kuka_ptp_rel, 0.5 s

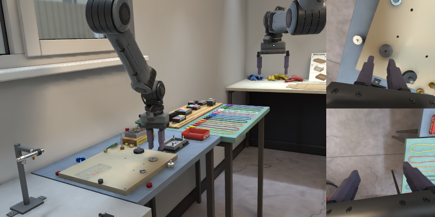R joints 16 -5 -17 81 -1 -98 18, 508 -95 1099, 0 0 -100, 0 100 0, 94. L joints -39 2 4 91 -6 -53 8, 120 279 869, -1 1 -100, -9 100 1, 31. Torso joints 763. Base. Camera -828 -188 1239, 89 40 -21, 40 -91 -6

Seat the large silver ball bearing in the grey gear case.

R: PTP_REL {A1 0.02, A2 -0.03, A3 -0.01, A4 -0.06, A5 0.01, A6 0.04, A7 0.01}
L: PTP_REL {A1 -10.10, A2 -2.50, A3 1.87, A4 -1.54, A5 0.92, A6 11.67, A7 2.33}
